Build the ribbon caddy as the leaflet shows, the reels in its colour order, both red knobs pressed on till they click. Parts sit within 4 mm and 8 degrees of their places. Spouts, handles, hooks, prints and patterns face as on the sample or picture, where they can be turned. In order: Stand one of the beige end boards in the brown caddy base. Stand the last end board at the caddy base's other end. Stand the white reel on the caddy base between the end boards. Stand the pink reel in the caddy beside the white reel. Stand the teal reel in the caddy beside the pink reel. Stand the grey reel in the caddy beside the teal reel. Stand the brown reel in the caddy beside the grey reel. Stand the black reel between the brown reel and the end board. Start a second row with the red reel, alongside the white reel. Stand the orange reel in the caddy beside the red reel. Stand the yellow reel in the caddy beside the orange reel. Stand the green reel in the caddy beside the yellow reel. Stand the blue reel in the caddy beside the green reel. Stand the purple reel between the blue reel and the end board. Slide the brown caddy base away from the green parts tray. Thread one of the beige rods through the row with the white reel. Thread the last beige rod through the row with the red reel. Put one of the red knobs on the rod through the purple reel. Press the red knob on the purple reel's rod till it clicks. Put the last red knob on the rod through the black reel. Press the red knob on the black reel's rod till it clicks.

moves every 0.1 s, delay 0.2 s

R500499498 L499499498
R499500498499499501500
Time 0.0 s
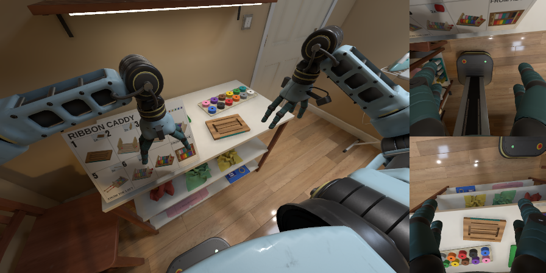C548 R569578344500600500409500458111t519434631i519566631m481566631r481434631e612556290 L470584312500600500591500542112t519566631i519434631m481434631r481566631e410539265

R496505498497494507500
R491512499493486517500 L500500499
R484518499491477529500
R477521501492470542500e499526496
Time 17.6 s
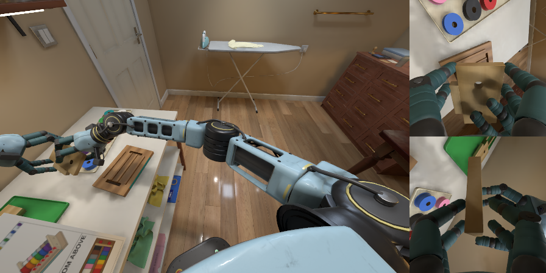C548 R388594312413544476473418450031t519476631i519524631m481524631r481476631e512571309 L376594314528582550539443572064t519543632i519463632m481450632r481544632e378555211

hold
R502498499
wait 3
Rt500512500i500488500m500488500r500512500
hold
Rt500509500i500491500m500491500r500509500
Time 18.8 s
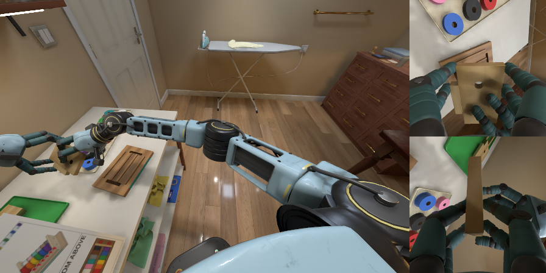C548 R388594312413544476473418450008t519488630i519512630m481513631r481489630e512571309 L376594314528582550539443572064t519543632i519464632m481451632r481544632e378555211

Rt500521489i500469481m500468480r500531481
Ri500469480r500531480
Rm500468479
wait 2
Lt500496500i500504500m500511501r500492500
Lt500499500i500499500m500499500r500499500
Lt500502500i500498500m500498500r500502500
Lt500504500i500496500m500496500r500504500
Lt500511500i500483499m500490500r500511500
Lt500511500i500482499m500489500r500511500
R502498499 Lt500508500i500486499m500495500r500507500
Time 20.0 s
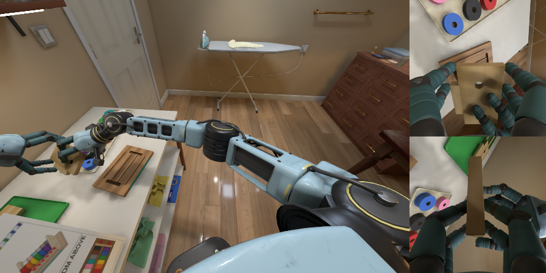C548 R388594312413544476473418450005t519489629i519511630m481511630r481490630e512571309 L376594314528582550539443572070t519546631i519461632m481448632r481547632e378555211

Lt500503500m500503500
R504502502501500500500 L500495496m500505499
R507509507502499499500 L496486491
R512514513506499498500 L487487484496494498500
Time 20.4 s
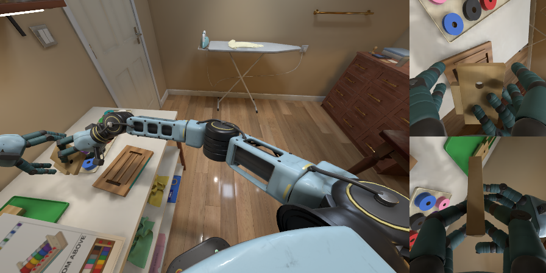C548 R388594312413544476472418450005t519489629i519511630m481511630r481490630e512571309 L376594314528582550539443572095t519556632i519445632m481442632r481556632e378555211

R516516519512498496500 L475499478489484495500
R519517522517497495500 L464517475482474492500
R519516524519496494500 L458532475478467490500
R519516524519496493500 L456540474476462490500e501502509
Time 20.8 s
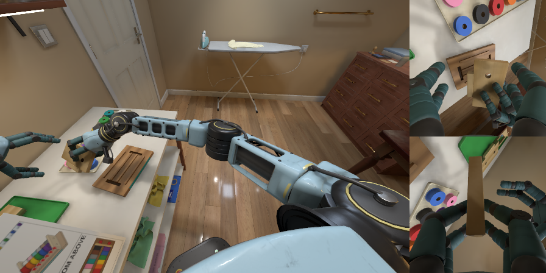C548 R392599317415548479471424442005t519489629i519511630m481511630r481490630e513572310 L370592308525584547528447580095t519556632i519445632m481445631r481556632e378554209

R519516524519496493500 L455543471476459490500e501501511
R520516524519497493500 L455541467477458492500
R520516523519497493500 L455538462478457493500
R520515523519497493500 L457535457479456495500
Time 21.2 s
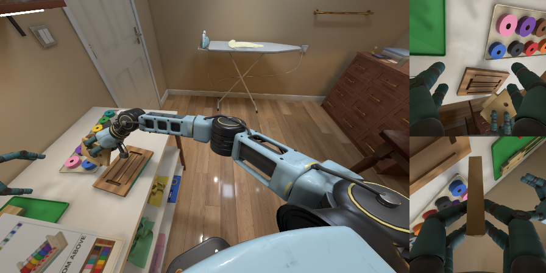C548 R397604325419558486469439427005t519489629i519511630m481511630r481490630e517570313 L356604300520592534488467594095t519556632i519445632m481445631r481556632e378555211

R520516523519496492500 L458533452481455497500
R520516523519496492500 L460530446482455499500
R519515523519496492500 L462525442484455502500
R519515522518497492500 L466519443485458504500
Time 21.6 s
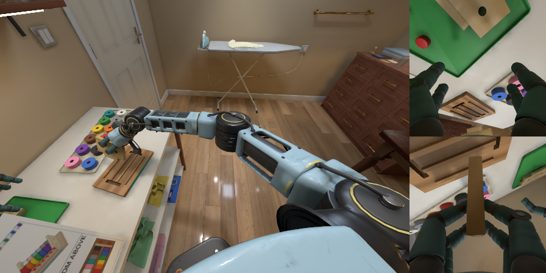C548 R405611335426567499469464412005t519489629i519511630m481511630r481490630e520568315 L338619283513598518434495575095t519556632i519445632m481445631r481556632e378556212

R519515523518497492500 L472514447488464505500
R517514521516497492500 L479509457491471505500
R514511517513497494500 L486506467493479504500
R510507511509498496500 L491503479495487503500
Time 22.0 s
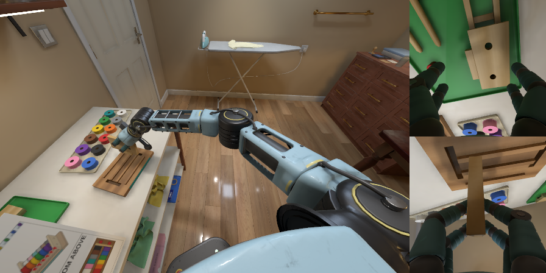C548 R411617344432573511470487405005t519489629i519511630m481511630r481490630e522566317 L326626263504600505406502535095t519556632i519445632m481445631r481556632e378557207

R507504505 L496501489
R504501501502500499500 L499500496499498501500
hold
L502499499
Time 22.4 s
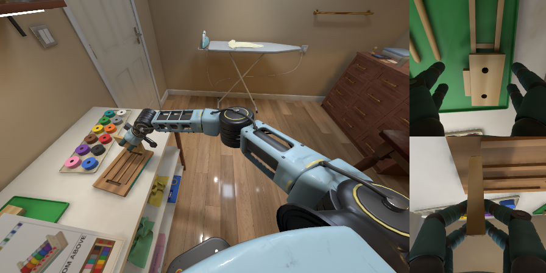C548 R414620348435574517472498404005t519489629i519511630m481511630r481490630e523566318 L323627256501600500402501520095t519556632i519445632m481445631r481556632e378558204

hold
hold
hold
hold
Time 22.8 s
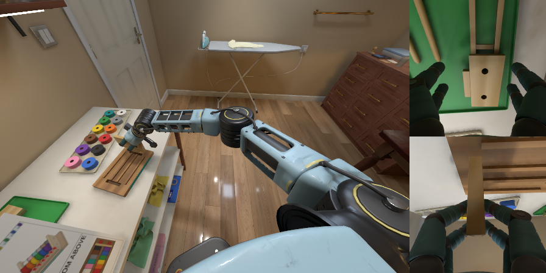C548 R414620348436574518472499404005t519489629i519511630m481511630r481490630e523566318 L323627256500600500402500520095t519556632i519445632m481445631r481556632e378558204

hold
L502498500
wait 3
R501507499 L502499499
R501514500500501500500
R502517500
R502514499t500520490
R502510499
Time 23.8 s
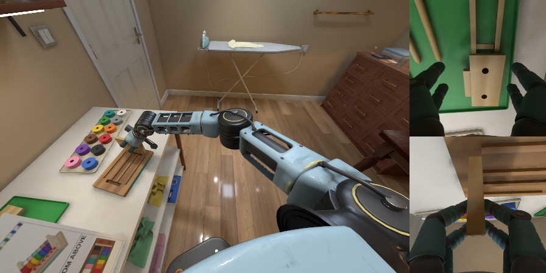C548 R414624348436574518472499404005t519489629i519511630m481511630r481490630e522567317 L323627256500600500402500520095t519556632i519445632m481445631r481556632e378557204

R502509499
R502508499
R502509499
R502511499
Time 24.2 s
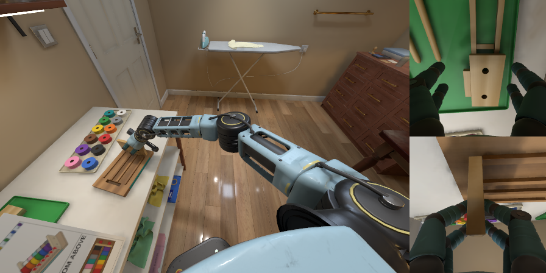C548 R414628348436574518472499404005t519489630i519511630m481511630r481490630e521569316 L323627256500600500402500520095t519556632i519445632m481445631r481556632e378557204

R502514500500500499500
R502516500
R502517500
R502515499
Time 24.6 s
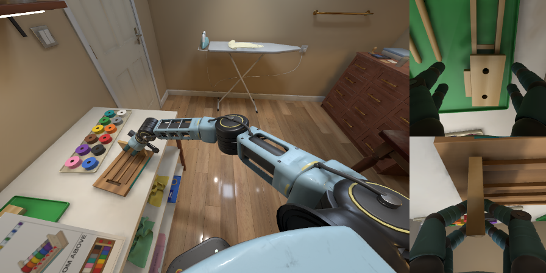C547 R413630348435574518472499404005t518489629i519511630m481511630r481490630e520571316 L323627256500600500402500520095t519556632i519445632m481445631r481556632e377558205

R502512500
R502509500t500521489i500469480m500468479
R502505500
R502502500
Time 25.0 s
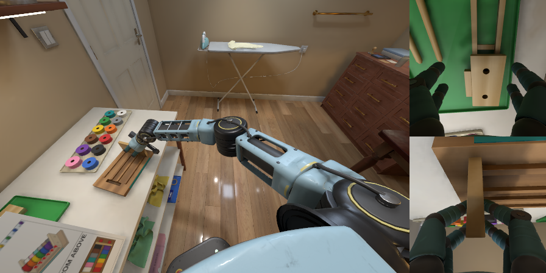C547 R413632349435574519472499404005t518489629i519510630m481511630r481490630e519572316 L323627257500600500402500520095t519556632i519445632m481445631r481556632e377558206

R502500500
R502499500
hold
hold
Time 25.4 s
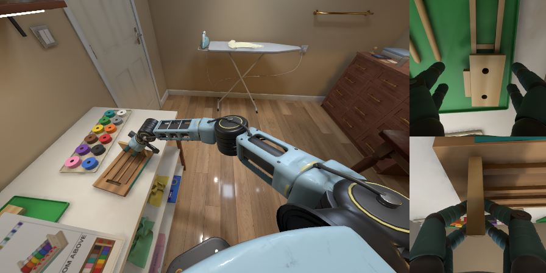C547 R414631348436575518472499404005t518489629i519511630m481511630r481490630e520571315 L323627256500600500402500520095t519556632i519445632m481445631r481556632e378558205

Rt500516492i500475486m500474486r500525486 L496498501500499500500
R502498499t500506498i500491496m500491496r500509496 L491498502500498501500
R502491499t500499500i500501500m500501500r500499500 L492499502
R502480499t500497500i500503500m500503500r500497500
R502465499t500495500i500504500m500504500r500495500
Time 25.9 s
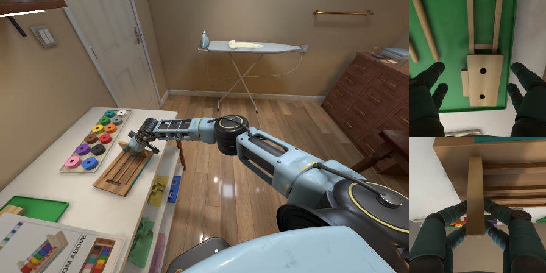C547 R414631348436575518471499404006t518489630i519511630m481512630r481489630e520571315 L321627257500600500402500519095t519556632i519445632m481445631r481556632e378558206

R502456498t500489500i500511500m500510500r500488500
R502454499t500489501r500488501
R501456499t500493501r500492501
R501465500 L501499500
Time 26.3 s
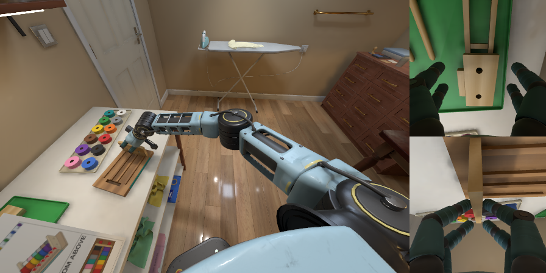C548 R414621348436575518471499404016t518483630i519516630m481517631r481484630e522566317 L320627257500600500402500518095t519556632i519445632m481445631r481556632e378558207

R501474499
R501485499
hold
hold
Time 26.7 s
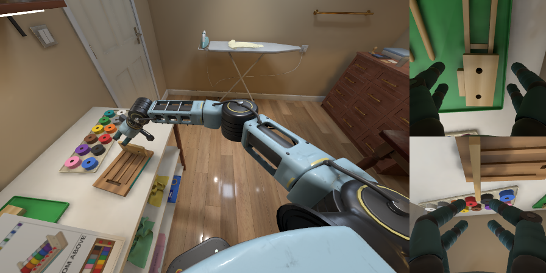C548 R414609348436575518471499404031t518476631i519524631m481524631r481476631e524560319 L320627257500600500402500518095t519556632i519445632m481445631r481556632e378558207

hold
R502500499
hold
L501504499
L501513499
L501520499500500499500
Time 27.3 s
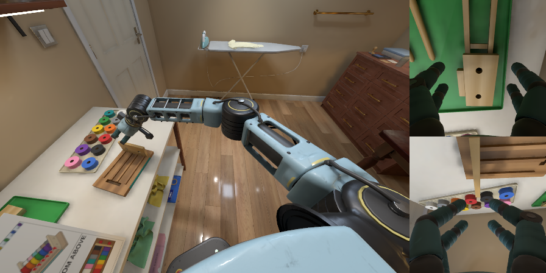C548 R414607348436575518471499404032t518476631i519524631m481524631r481476631e524560319 L320627257500600500402500518095t519556632i519445632m481445631r481556632e378558207

L501521500
L501519499
L501517499
L502513499
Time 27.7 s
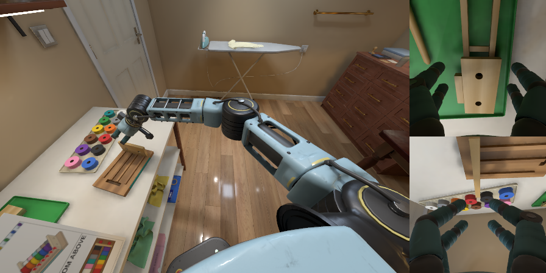C548 R414607348436575518471499404032t518476631i519524631m481524631r481476631e524560319 L320633257501600500402501518095t519556632i519445632m481445631r481556632e378560210

hold
L502502500
hold
hold
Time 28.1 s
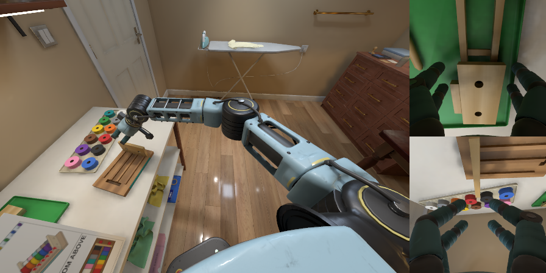C548 R414607348436575518471499404032t518476631i519524631m481524631r481476631e524560319 L320638257501600500402501518095t519556632i519445632m481445631r481556632e378562211

Lt500496499i500504499m500507500r500496499
Lt500489499i500510499m500512500r500490499
Li500511499r500490499
Lt500495500i500505500m500506500r500496500
Lt500501500i500505500m500500501
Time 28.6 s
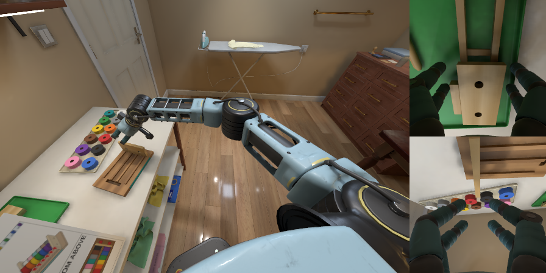C548 R414607348436575518471499404032t518476631i519524631m481524631r481476631e524560319 L320639257501600500402501518087t519552631i519448631m481449631r481552631e378562212

Lt500485500i500521499m500524499r500478499
Lt500470496i500542491m500545491r500456492
Lt500461492i500552482m500558481r500444483
L502497499t500469494i500536488m500552486r500453487
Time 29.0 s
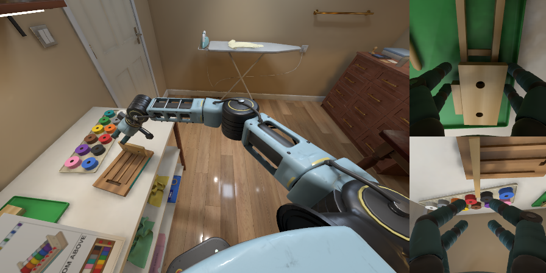C548 R414607348436575518471499404032t518476631i519524631m481524631r481476631e524560319 L320639257501600500402501518073t519547631i519458631m481452631r481547631e378562212

L502488499t500477497i500527494m500542492r500464493
L504477501500502501500t500484499i500516498m500532497r500474497
L511470509501508502500t500491500i500506500m500522499r500485499
L521469519502517503500t500494501i500502500m500517500r500490500
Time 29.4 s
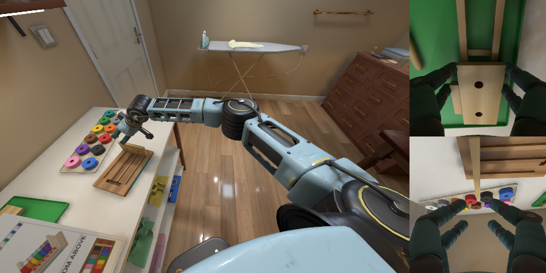C548 R414607348436575518471499404032t518476631i519524631m481524631r481476631e524560319 L320638257501600500402501518061t519543631i519465631m481452631r481544631e378562211

L535476533503529505500t500497500i500499500m500513500r500493500
R502499498 L547483545504539507500t499498500i500497500m500511500r500496500
R503496493496501502500 L555488551507544508500r500495500
R504493487493503504500 L558489552509546508500t500496500i500501500m500514500r500493500e499495498
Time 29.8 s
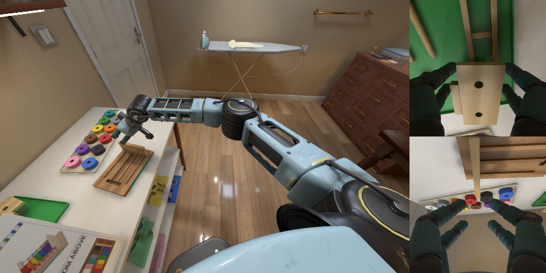C547 R414607348436575518471499404032t518476631i519524631m481524631r481476631e524560319 L325628263497600502407497536064t519544631i519464631m481451631r481545631e378558206

R505490482490504505500 L558488550512545507500t500494500i500504500m500518500r500491500
R505489479489504505500 L557487548514544506500t500493500i500506500m500520500r500489500
R505489478488504505500 L555485546517542505500i500504500m500516500
R505490478487504505500 L553483543520540504500t500495500i500502500m500515500r500491500
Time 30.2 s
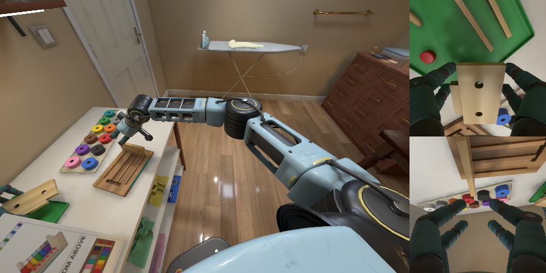C548 R414605344434574515469492405032t518476631i519524631m481524631r481476631e526560320 L344624281491599514439483578066t519544631i519463631m481451631r481545631e378556203

R505490479487504505500 L551482540522537502500t500496501i500499500m500513501r500493500
R505490479488504505500 L549481536523535501500t500497501i500498500m500511501r500495500
R506489479488504505500 L546480533525533499500i500497500m500510501
R506489479488504504500e510499503 L544479531526531497500t500495500i500502500m500517500r500492500
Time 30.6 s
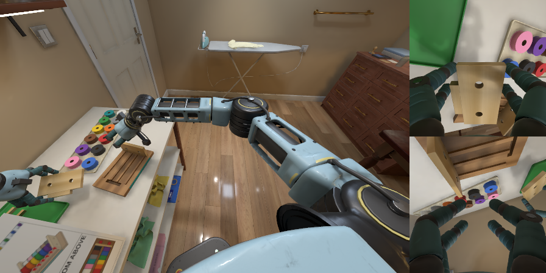C548 R416602337431572508465476410032t518476631i519524631m481524631r481476631e530560322 L362619298498592538483462591065t519544631i519463631m481451631r481545631e378556202

R506490479488504504500 L541479528527528496500t500491500i500509499m500524499r500486500
R506490479488503504500 L538480526526525495500t500486499i500517498m500531498r500478499
R506490479487503505500 L534483524523522495500t500487499i500514498m500527498r500479498
R504491480488503504500 L530487522520518495500t500490499i500509499m500523499r500483499e500507513
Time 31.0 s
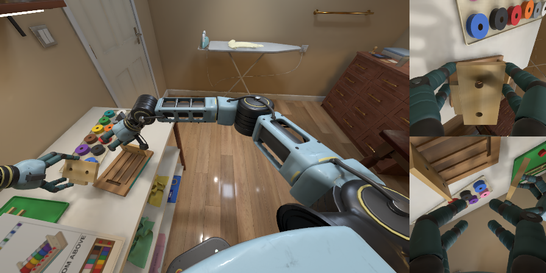C548 R417598329427569501462461416032t518476631i519524631m481524631r481476631e534560323 L378612310518577560516437576065t519544631i519463631m481451631r481545631e378558201

R499497481489503504500 L523496520514512496500t500493500i500504500m500519500r500488500
R493502484491503503500 L516502517t500496500i500501500m500515500r500492500
R487509488494502502500 L509504510503502499500t500497500i500498500m500512500r500495500
R484512493497501501500 Lt500498500i500496500m500510500r500496500
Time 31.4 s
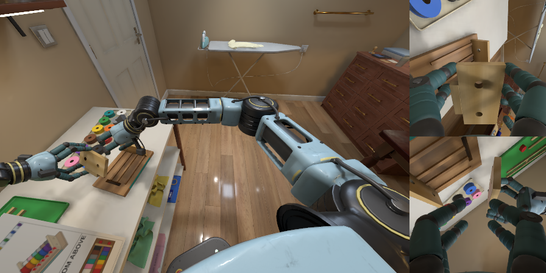C548 R418595323424565495461448424032t518476631i519524631m481524631r481476631e537561324 L389607318537560571527420553063t519544631i519464631m481451631r481544631e378560204

R483514495 L502500501i500497500
R483514497 Lt500497500i500501500m500513501r500494500
R483514498 Lt500495500i500505500m500519500r500491500
R483514498 Lt500493500i500507500m500521500r500489500
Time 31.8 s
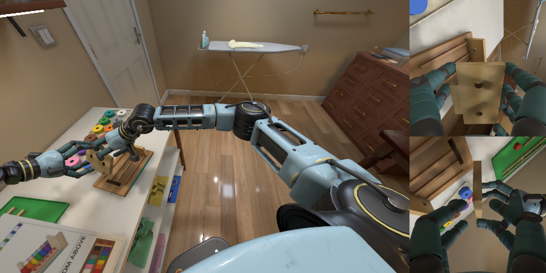C548 R412599319423563492460443428032t518476631i519524631m481524631r481476631e532564322 L391609321539558572528418551067t519544631i519461631m481450631r481545631e378562206

R484513498 Lm500518501
R486511498 Lt500495501i500503500m500516501r500491500
R491508498 Lt500496501i500500499m500513501r500493500
Lt500497500i500499500m500512500r500494500
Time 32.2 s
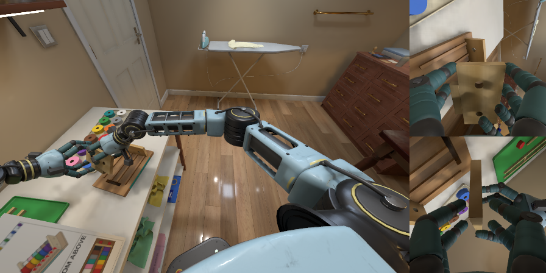C548 R407604319423563492461443428032t518476631i519524631m481524631r481476631e525567319 L391609321539558572527418551064t519544631i519463632m481451631r481545631e378562207

Lt500495500i500502500m500517500r500491500
Lt500491499i500509499m500525499r500485499
Lt500490500i500510499m500526499r500484499
Rt500506500i500495500m500495500r500506500 Lt500492500i500507500m500520500r500486500
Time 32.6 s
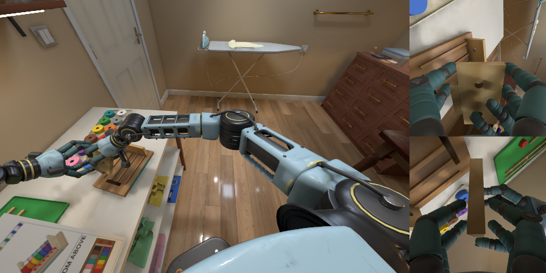C548 R403607318423563492461443428032t518476631i519524631m481524631r481476631e523568317 L391609321539558572527418551065t519544631i519463631m481451631r481545631e378562207

Rt500512500i500489500m500489500r500512500 Lt500494500i500503500m500517500r500490500
Rt500512500m500489500r500512500 Lt500497500i500499500m500513500r500493500
Rt500501500i500498500m500498500r500502500 Lt500498500i500498500m500511500r500495500
Rt500509496i500486495m500485495r500515494 Li500497500r500496500
Rt500519490i500472485m500471485r500529484 Li500498500m500511501
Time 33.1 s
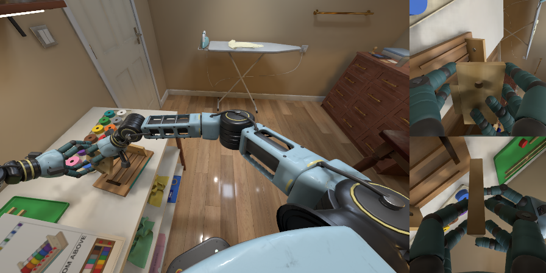C548 R403607318423563492460443428015t518485631i519516631m481516631r481485631e523568317 L391609321539558572527418551064t519544631i519463631m481451631r481545631e378562207

Rt500528484i500461474m500461473r500539472 Lt500496500i500501500m500513501r500493500
Rt500528482i500461470m500459468r500540468 L501499499t500495500i500505500m500518500r500491500
Rt500527483i500462471m500460469r500539469 Lt500494500i500507500m500520500r500489500
Rt500526484i500463472m500461470r500538470 Lm500517500
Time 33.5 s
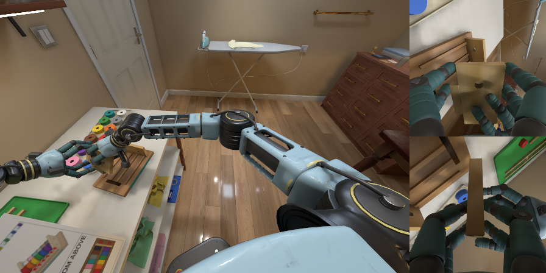C548 R403607318423563492461443428005t518489629i519511629m481512630r481490630e523568317 L391609321539558572527418551067t519544631i519461631m481451631r481545631e378562207

Rt500525485i500463473m500461471r500537471 Lt500495500i500502499m500515500r500491500
Rm500462471r500537472 Lt500496501i500499500m500513501r500493501
Lt500497501i500498500m500511501r500494501
Li500498500r500495500
Rt500524486i500464474m500462472r500536473 Lt500497500i500501500m500510501
Lt500499500i500501500m500503500r500498500
Lt500501500i500499500m500499500r500501500
Lt500503500i500497500m500497500r500503500
Lt500505500i500495500m500495500r500505500
Lt500511500i500483500m500489500r500511500
Lt500509500m500493500r500508500
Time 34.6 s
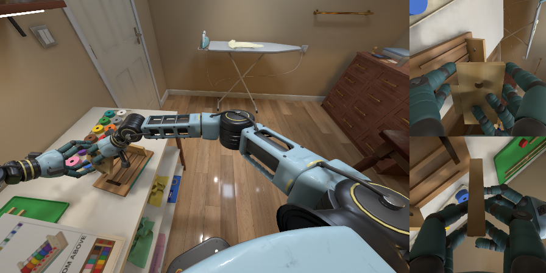C548 R403607318423563492460443428005t518490629i519511629m481512630r481490630e523568317 L391609321539558572527418551069t519546631i519461631m481449631r481547631e378562207

Lm500499500
R502500500 L501498498i500494499
R504504502502499500500 L498494494
R506510504506498498500 L494488489
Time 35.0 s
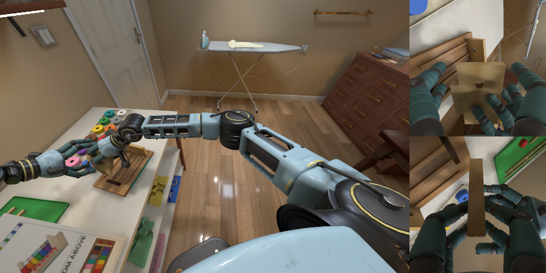C548 R403607318423563492460443428005t518490629i519511629m481512630r481490630e523568317 L391609321539558572527418551094t519556632i519446632m481442631r481555631e378562207

R505514498513495495500 L490478489
R503516489520493492500 L487470493
R500517480526491490500 L487466505
R499518478529490489500 L487466517
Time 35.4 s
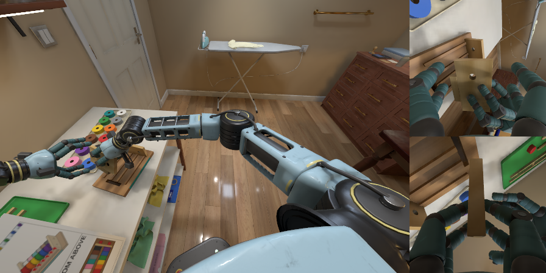C548 R404611319425566496462451422005t518490629i519511629m481512630r481490630e523568317 L388604318539558572527418551095t519556632i519444631m481444631r481555631e378560204

R499517479527491490500 L487474526
R500515483523492491500 L488482529
R500511486517494493500 L490491526
R500506490512496495500 L493496519
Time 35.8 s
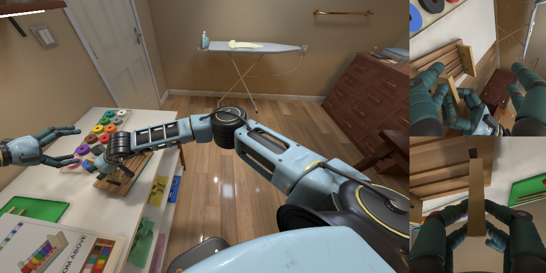C547 R404618312433574511467484407005t518490629i519511629m481512630r481490630e517564315 L383593324540558571527418551095t519556632i519444631m481444631r481555631e378559208

R501503494507498497500 L497499510
hold
hold
hold
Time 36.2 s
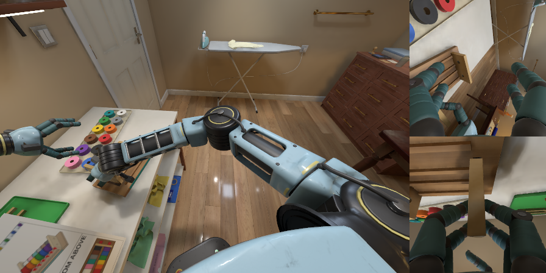C548 R404620309437575519471500404005t518490629i519511629m481512630r481490630e513562312 L380592330540558571527418551095t519556632i519444631m481444631r481555631e379559216

R501508499500499501500
R501515499
R502518498e498508497
R502515499500500501500
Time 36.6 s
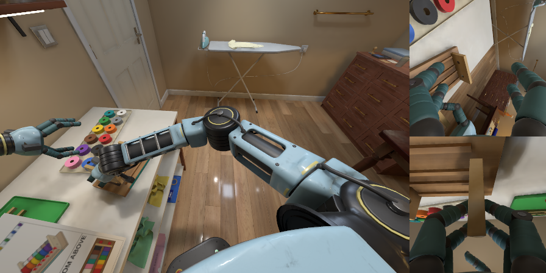C548 R404622309436575519472500404005t518490629i519511629m481512630r481490630e513562312 L380592330539558572527418551095t519556632i519444631m481444631r481555631e379559217

R502511499
R502509500
R502509499
R502510499
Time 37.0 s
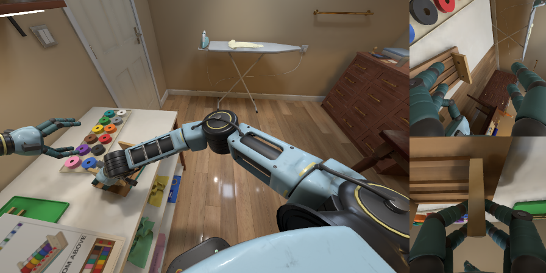C548 R404627309436574518472500404005t518490629i519511629m481512630r481490630e512565311 L380592330539558572527418551095t519556632i519444631m481444631r481555631e379559216

R502512499t501523487
R502514500 L501499500
R502516500
R502518500
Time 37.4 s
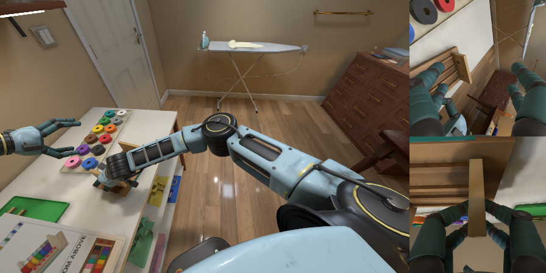C547 R403630309435574519472500404005t518490629i519511629m481512630r481490630e512567311 L380592330539558572527418551095t519556632i519444631m481444631r481555631e378559217

hold
R502513500500500499500t500525485
R502509500
R502505500
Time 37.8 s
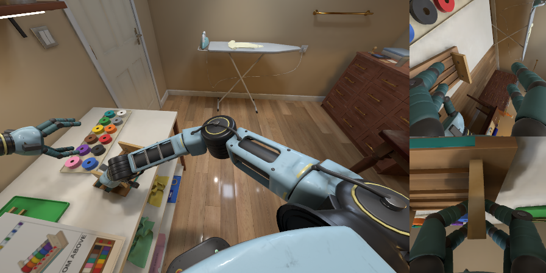C547 R403632310435574519472500404005t519490629i519511629m481511630r481490630e511569311 L380592331539558572528418551095t519556632i519444631m481444631r481555631e378559218

R502502500r500537472
R502500500
hold
R502500499
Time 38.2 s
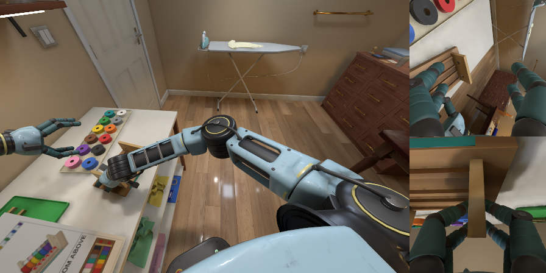C547 R403631309435574518472500404005t518490629i519511629m481512630r481490630e512568311 L380592331539558572527418551095t519556632i519444631m481444631r481555631e378559217

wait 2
Lt500515497i500495500m500512500r500489500
Lt500522493i500488497
Lt500527488i500482493m500512500r500489500
Lt500524487i500482493m500507500r500492500
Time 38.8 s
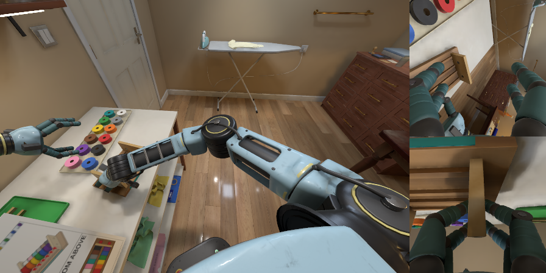C548 R404631309436574518472500404005t518490629i519511629m481512630r481490630e512568310 L380592330539558572527418551099t519559631i519444631m481446631r481554631e379559217

Lt500516490i500485494
Li500490496
Li500492496
Li500492496
